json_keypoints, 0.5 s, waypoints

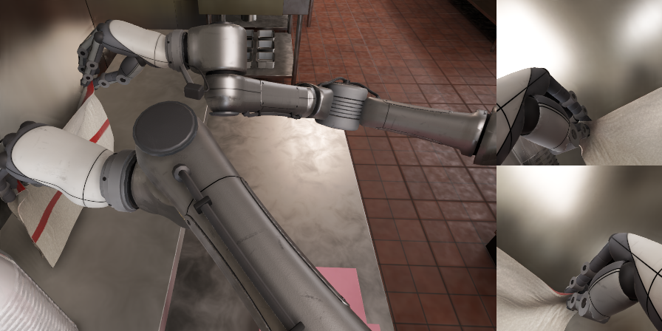R 904 -271 485, 77 0 -63, 63 0 77, 0, tips 17 41 134, 26 53 135, 8 54 136, -11 51 132. L 904 -42 483, 76 -14 -63, -64 0 -77, 0, tips 19 -49 132, 26 -60 136, 8 -55 135, -11 -51 131. Camera 616 230 787, 3 -71 -71, -100 -4 0
{"right": {"points": [811.3, -271.1, 561.3, 897.9, -271.2, 477.7, 910.6, -271.2, 493.2], "thumb": [16.9, 40.8, 134.2], "index": [26.1, 52.7, 135.3], "middle": [7.5, 54.3, 136.3], "ring": [-11.2, 51.4, 131.7]}, "left": {"points": [812.1, -25.5, 558.6, 897.4, -41.7, 475.2, 910.2, -41.7, 490.6], "thumb": [18.5, -49.1, 131.9], "index": [25.7, -60.5, 136.0], "middle": [8.4, -55.1, 134.6], "ring": [-11.1, -51.4, 131.5]}}

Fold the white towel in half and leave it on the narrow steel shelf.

{"right": {"points": [812.6, -274.1, 524.0, 900.6, -274.1, 441.9, 913.1, -274.1, 457.7], "thumb": [23.9, 86.5, 107.1], "index": [17.3, 26.7, 120.9], "middle": [4.6, 37.3, 126.3]}, "left": {"points": [812.9, -26.9, 522.3, 900.2, -43.8, 441.0, 912.5, -43.7, 456.8], "thumb": [23.6, -86.3, 108.6], "index": [19.8, -32.2, 121.8], "middle": [5.4, -42.2, 127.5], "ring": [-11.2, -51.4, 131.5]}}
